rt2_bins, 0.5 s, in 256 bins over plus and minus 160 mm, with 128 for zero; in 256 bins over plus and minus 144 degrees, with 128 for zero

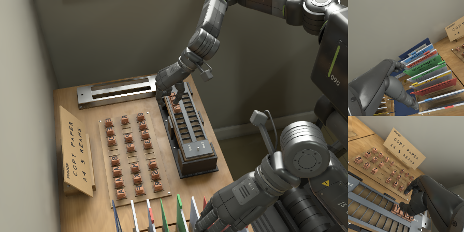R 471 -277 126, 0 0 -100, 99 -15 0, 13, tips 15 27 124, 15 67 125, 6 43 70, -10 40 62, -22 40 55. L 550 229 325, 0 0 -100, -100 0 0, 96, tips 15 12 123, 21 -106 124, 4 -106 125, -13 -107 122, -28 -104 102. Base. Camera 777 508 1015, -25 -61 -75, -93 37 1

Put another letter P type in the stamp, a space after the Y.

0 209 129 112 128 128 128 218 128 128 128 128 128 128 128 128 129 128 128 130 128 128 129 129 128 128 128 128 128 0 128 128 128 128 128 128 128 128 128 128 128 128 128 128 128 128 128 128
